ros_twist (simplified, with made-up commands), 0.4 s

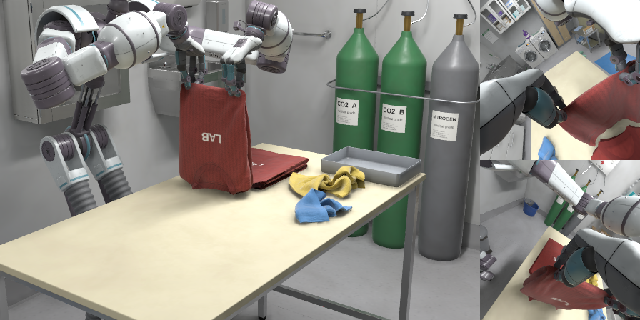R 456 -21 352, 1 0 -100, 0 100 0, 2, tips 21 45 153, 31 66 154, 6 69 154. L 635 -21 350, 0 0 -100, 1 100 0, 2, tips 23 -42 154, 29 -65 154, 6 -63 155. Base. Camera 1884 -1712 764, -56 77 -29, 81 59 0

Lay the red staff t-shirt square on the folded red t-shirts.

right_twist: {linear: {x: 0.000, y: 0.048, z: -0.006}, angular: {x: 0.00, y: 0.01, z: 0.00}}
right_gripper: {position: 0.000}
right_thumb: {thumb_x: 0.000, thumb_y: 0.000, thumb_z: 0.000}
right_index: {index_x: 0.000, index_y: 0.000, index_z: 0.000}
right_middle: {middle_x: 0.000, middle_y: 0.000, middle_z: 0.000}
left_twist: {linear: {x: 0.003, y: 0.047, z: -0.007}, angular: {x: 0.00, y: 0.00, z: 0.00}}
left_gripper: {position: 0.000}
left_thumb: {thumb_x: 0.000, thumb_y: 0.000, thumb_z: 0.000}
left_index: {index_x: 0.000, index_y: 0.000, index_z: 0.000}
left_middle: {middle_x: 0.000, middle_y: 0.000, middle_z: 0.000}
cmd_vel: {linear: {x: 0.000, y: 0.000}, angular: {z: 0.000}}
